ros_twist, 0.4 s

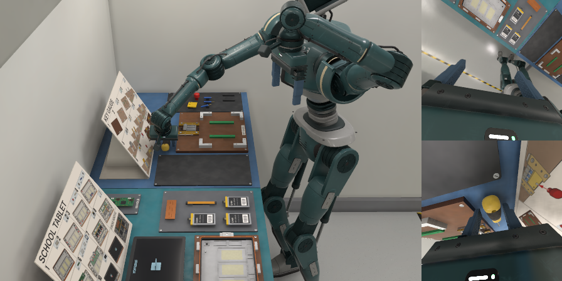R 545 -249 19, -20 -48 -85, 93 -37 0, 48. L 360 379 521, 0 0 -100, 0 -100 0, 110. Base. Camera 960 1428 1109, -29 -80 -53, -94 34 0

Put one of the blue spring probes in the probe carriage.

right_twist: {linear: {x: -0.048, y: -0.053, z: 0.092}, angular: {x: 0.33, y: -0.24, z: -0.59}}
right_gripper: {position: 0.048}
left_twist: {linear: {x: 0.000, y: 0.000, z: 0.000}, angular: {x: 0.00, y: 0.00, z: 0.00}}
left_gripper: {position: 0.110}
cmd_vel: {linear: {x: 0.000, y: 0.000}, angular: {z: 0.000}}
